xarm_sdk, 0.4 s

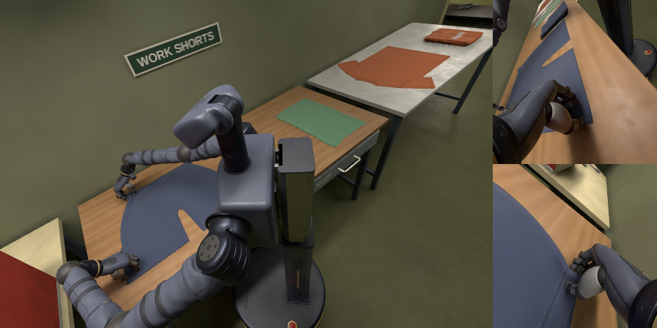R 750 -219 146, 0 0 -100, 78 62 0, 27, tips 15 23 124, 21 65 126, 4 66 125, -12 66 122, -28 70 109. L 542 167 146, 2 1 -100, 60 80 2, 28, tips 16 -26 125, 21 -69 125, 4 -68 125, -12 -66 122, -28 -70 109. Base. Camera -97 445 1013, 19 -70 -69, -98 -11 -16
right.set_servo_cartesian([749.5, -219.3, 146.4, -180.0, 0.2, 128.3])
right.set_gripper_position(242)
right.move_thumb(15.1, 23.1, 124.3)
right.move_index(21.0, 65.0, 125.7)
right.move_middle(4.1, 65.9, 125.1)
right.move_ring(-12.4, 66.5, 121.8)
right.move_little(-27.8, 70.2, 109.5)
left.set_servo_cartesian([541.9, 167.3, 146.2, 178.7, 0.5, 143.4])
left.set_gripper_position(245)
left.move_thumb(15.6, -25.8, 124.6)
left.move_index(20.6, -68.7, 125.0)
left.move_middle(3.9, -68.1, 125.3)
left.move_ring(-12.4, -65.8, 121.7)
left.move_little(-27.7, -70.2, 109.5)
base.move(0.0, 0.0, 0.0)

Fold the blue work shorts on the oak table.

right.set_servo_cartesian([746.7, -223.8, 140.1, -180.0, 0.1, 128.3])
right.set_gripper_position(113)
right.move_thumb(15.2, 28.9, 124.3)
right.move_index(21.1, 54.4, 124.9)
right.move_middle(4.1, 57.8, 125.2)
right.move_ring(-12.4, 57.0, 121.9)
right.move_little(-27.9, 60.9, 109.5)
left.set_servo_cartesian([539.4, 166.5, 142.3, 178.4, 0.2, 143.4])
left.set_gripper_position(111)
left.move_thumb(14.8, -33.9, 124.6)
left.move_index(21.5, -61.3, 125.3)
left.move_middle(3.8, -59.7, 125.5)
left.move_ring(-12.4, -57.5, 121.7)
left.move_little(-27.8, -60.9, 109.5)
